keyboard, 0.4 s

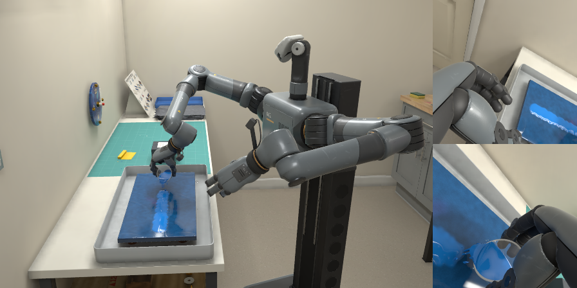R -210 652 1453, 5 95 32, -98 -1 18, 47, tips 16 8 124, 26 73 125, 6 71 125, -13 42 57. L 10 463 981, -28 57 78, 76 -36 54, 36, tips 17 -20 123, 26 -73 125, 6 -73 125, -13 -41 66. Base. Camera 764, 0 34 94, 100 0 0

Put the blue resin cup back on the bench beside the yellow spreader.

R> a3 r2 w35 i2 x15 L> x1
